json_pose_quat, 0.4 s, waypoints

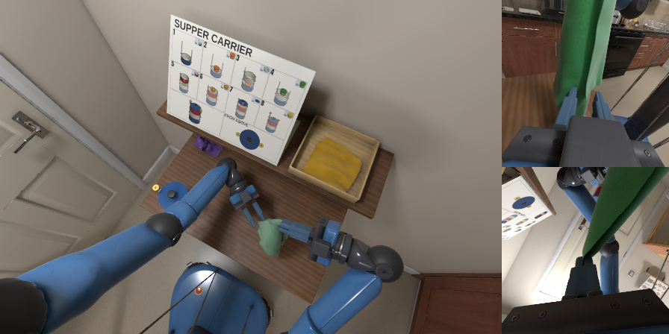R 434 -88 419, -6 96 -27, -74 -22 -64, 2. L 462 -7 162, -49 -84 -25, -86 50 0, 29. Base. Camera 293 -51 1037, 36 17 -92, 47 -88 2
{"right": {"position": [0.434, -0.088, 0.419], "rotation": [0.545, -0.735, 0.305, 0.264], "gripper": 0.002}, "left": {"position": [0.462, -0.007, 0.162], "rotation": [0.530, 0.394, -0.686, 0.305], "gripper": 0.029}, "base": [0.000, 0.000, 0.000]}

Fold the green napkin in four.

{"right": {"rotation": [0.542, -0.735, 0.309, 0.264], "gripper": 0.003}, "left": {"position": [0.458, -0.013, 0.161], "rotation": [0.529, 0.396, -0.685, 0.307]}, "base": [0.000, 0.001, 0.000]}
